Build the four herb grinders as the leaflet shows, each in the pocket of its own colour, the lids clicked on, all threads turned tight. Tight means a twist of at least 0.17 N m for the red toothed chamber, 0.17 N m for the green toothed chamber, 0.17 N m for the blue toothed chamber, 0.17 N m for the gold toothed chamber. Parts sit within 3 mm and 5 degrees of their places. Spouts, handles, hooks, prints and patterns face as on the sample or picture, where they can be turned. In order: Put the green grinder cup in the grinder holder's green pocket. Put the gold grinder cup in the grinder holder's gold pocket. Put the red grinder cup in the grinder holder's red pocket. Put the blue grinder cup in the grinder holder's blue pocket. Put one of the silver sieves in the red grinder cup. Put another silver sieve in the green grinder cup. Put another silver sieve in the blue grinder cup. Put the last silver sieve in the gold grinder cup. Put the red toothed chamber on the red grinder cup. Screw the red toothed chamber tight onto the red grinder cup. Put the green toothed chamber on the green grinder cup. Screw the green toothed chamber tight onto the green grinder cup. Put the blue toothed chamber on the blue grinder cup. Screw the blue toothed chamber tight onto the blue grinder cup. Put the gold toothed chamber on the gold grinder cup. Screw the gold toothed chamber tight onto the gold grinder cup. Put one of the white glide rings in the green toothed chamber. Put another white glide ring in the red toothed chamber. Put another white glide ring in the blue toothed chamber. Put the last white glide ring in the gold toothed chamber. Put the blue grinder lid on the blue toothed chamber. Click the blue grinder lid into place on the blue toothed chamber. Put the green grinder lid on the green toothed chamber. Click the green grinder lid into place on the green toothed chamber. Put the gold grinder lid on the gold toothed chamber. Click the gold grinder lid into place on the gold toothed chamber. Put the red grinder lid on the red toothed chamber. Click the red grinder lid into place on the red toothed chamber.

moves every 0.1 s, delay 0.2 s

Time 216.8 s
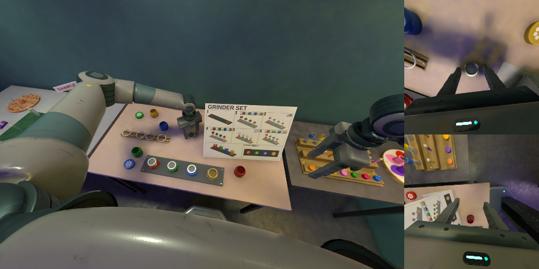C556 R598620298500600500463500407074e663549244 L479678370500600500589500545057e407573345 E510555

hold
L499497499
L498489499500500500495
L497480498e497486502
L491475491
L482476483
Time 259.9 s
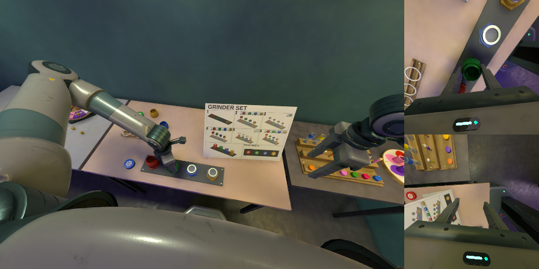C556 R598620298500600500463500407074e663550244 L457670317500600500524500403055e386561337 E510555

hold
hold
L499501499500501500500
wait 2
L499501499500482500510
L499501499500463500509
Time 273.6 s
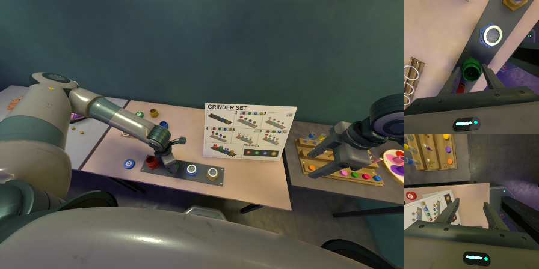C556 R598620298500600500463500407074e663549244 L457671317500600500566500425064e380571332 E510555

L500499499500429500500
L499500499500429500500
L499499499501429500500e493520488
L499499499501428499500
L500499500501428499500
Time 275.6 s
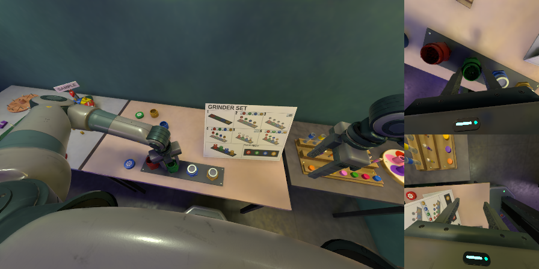C556 R598620298500600500463500407074e663550244 L457671317500600500598500522056e377579328 E510555

L500501500500573500500e512478514
L501500501500573500500
L501500500500572500500e515473516
L501500499500568500500
L501500499500547500500
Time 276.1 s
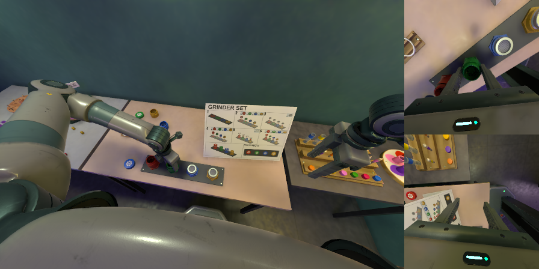C556 R598620298500600500463500407074e663550244 L457671317500600500563500422055e381569333 E510555

L500500499500524501500
hold
hold
hold
L499500499500501500519
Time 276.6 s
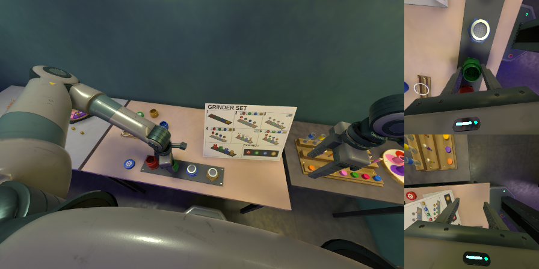C556 R598620298500600500463500407074e663550244 L457671317500600500517500401055e384564336 E510555

hold
hold
hold
L500494499501498499500
L500484499501493499500
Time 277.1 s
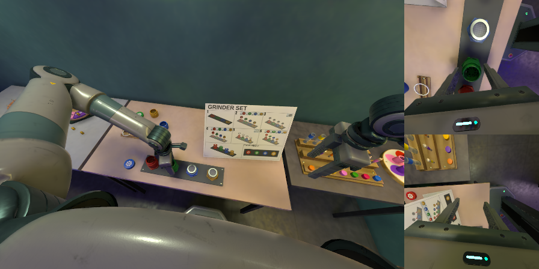C556 R598620298500600500463500407074e663549244 L457671317500600500516500401074e384564336 E510555

L499473500500486500500
L498465502500480500500
L496466510500475500500
L491475522500473500500
L487485536499472500500
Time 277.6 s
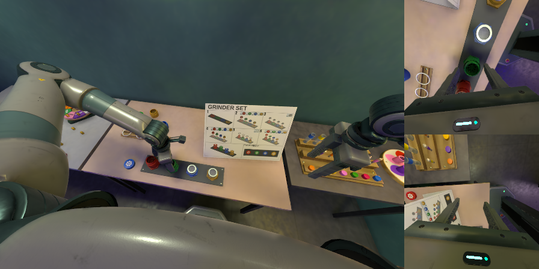C556 R598620298500600500463500407074e663550244 L456659319500600501542501409074e380559334 E510555

L483491548500472500500e481485488
L480495555500472500500e484488489
L479499558500472500500e487492491
L479503559500472500500e494498495
L480506559501473500500e497500498
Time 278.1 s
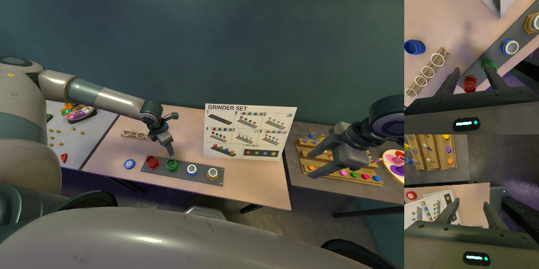C556 R598620298500600500463500407074e663550244 L449656339500600500574500432074e372554329 E510555

L480508558501473500500
L480510558501473500500
L480511558501472500500
L480512557501472500500
L481512554501472500500
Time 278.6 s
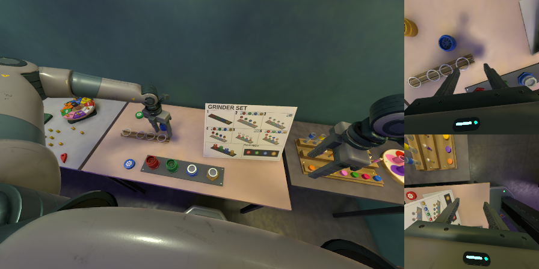C556 R598620298500600500463500407074e663549244 L440660366500600499595499469074e373555329 E510555

L483513547501472500500
L487511538501475500500e515508510
L490511525501480501500
L494508514501487501500
L497504506501493500500
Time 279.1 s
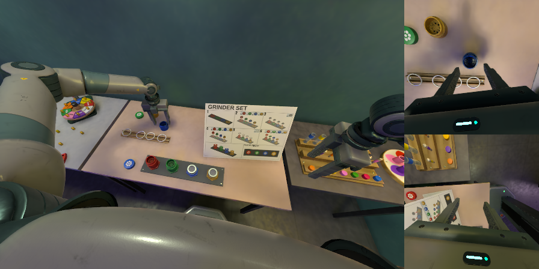C556 R598620298500600500463500407074e663549244 L433666386500600500599500512074e378559332 E510555

hold
hold
hold
hold
hold
hold
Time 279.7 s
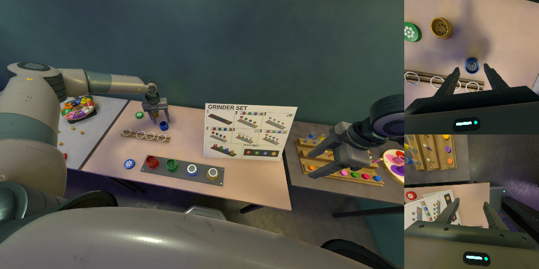C556 R598620298500600500463500407074e663549244 L432667387501600500599499516074e379560333 E510555

L501507498
L502515498
L502523498
L501525499
L500522499
L499516499
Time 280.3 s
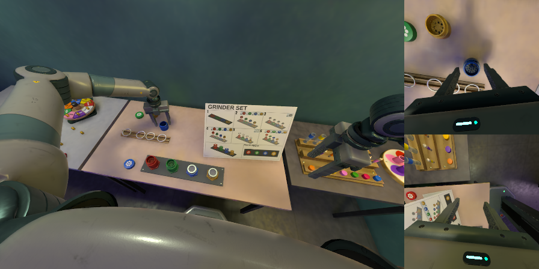C556 R598620298500600500463500407074e663549244 L433674387500600500599500516074e381564334 E510555

L499508499
L499503498500500501476
L500500499
hold
hold
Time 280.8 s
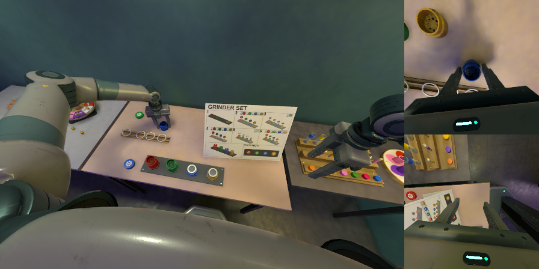C556 R598620298500600500463500407074e663549244 L433678387500600500599500516055e382566334 E510555

L500497499500498500500
L500489499500489500493
L501480497500478500504
L505475491500463499500e495486499
L510474483500452499500
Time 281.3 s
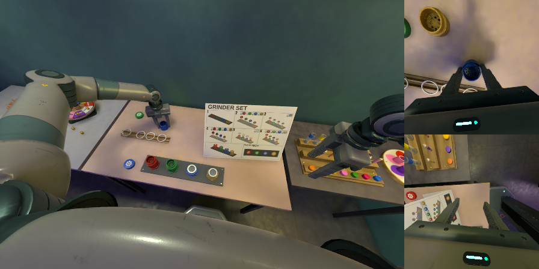C556 R598620298500600500463500407074e663549243 L433674386500600500595500532055e381565334 E510555

L516478474500447500500
L521483466500448500500
L525488462500449500500
L526490459500450500500e493517493
L526492459499450499500e493532490
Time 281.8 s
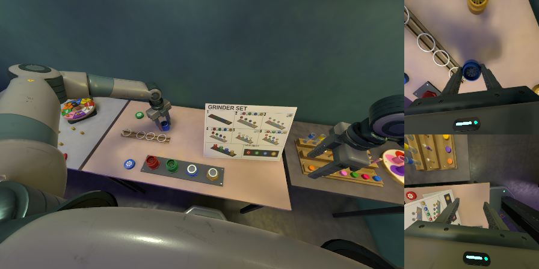C556 R598620298500600500463500407074e663550244 L441667376500600501550500586055e378561332 E510555

L525493459500449499500
L525493460500449499500
L526493460500449500500
L527494459500450500500
L527495459499450500500
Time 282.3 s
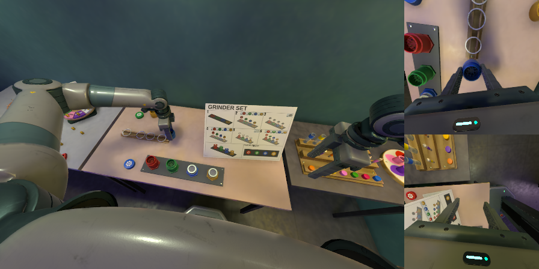C556 R598620298500600500463500407074e663550244 L453663358500600501475499597055e377570330 E510555

L527496459500449499500e513515505
L526497458500448499500
L527498457500448499500
L527499456499448500500
L527499457499447500500
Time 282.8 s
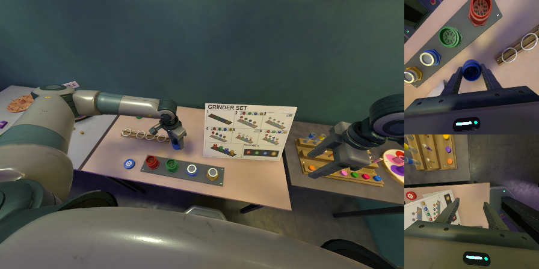C556 R598620298500600500463500407074e663549244 L465662340500600501413500550055e382578331 E510555

L527500458500447500500e527529504
L527501458500447500500e529531503
L525503460500446500500e529534500
L523504463500444500500e528538496
L519505470500447500500e523536493
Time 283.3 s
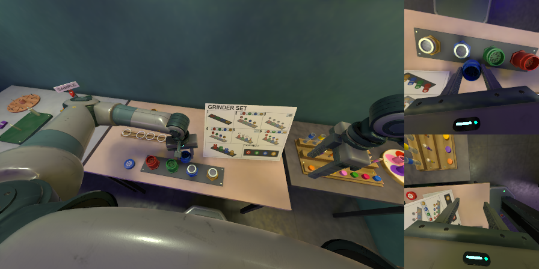C556 R598620298500600500463500407074e663549244 L478662321500600500404500471055e394592333 E510555

L514506478500455499500e517530491
L507506487500469500500
L502503493500483500500
hold
hold
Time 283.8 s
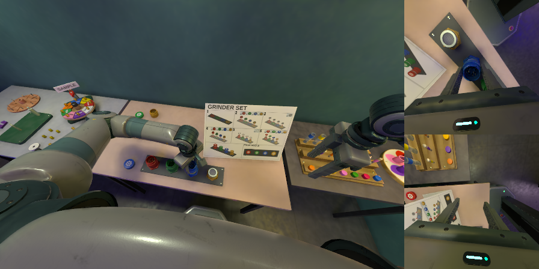C556 R598620298500600500463500407074e663549244 L483665312500600500439500421055e401604330 E510555

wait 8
L498503500500495500500
L498507500500490500500
L498510500500486499500
L498511499500486499500
L498509499501490500500
